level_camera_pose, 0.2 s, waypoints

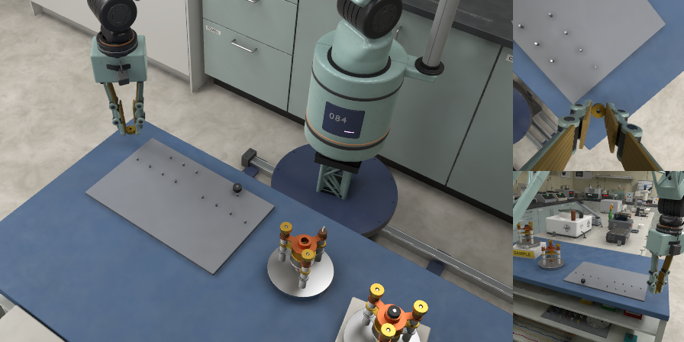R -283 1016 1111, 0 100 -1, -99 -1 -10, 24. Base. Camera 1939, 3 73 69, 100 -4 0
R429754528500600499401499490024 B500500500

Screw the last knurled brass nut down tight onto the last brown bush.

R439748520500600500404500471000
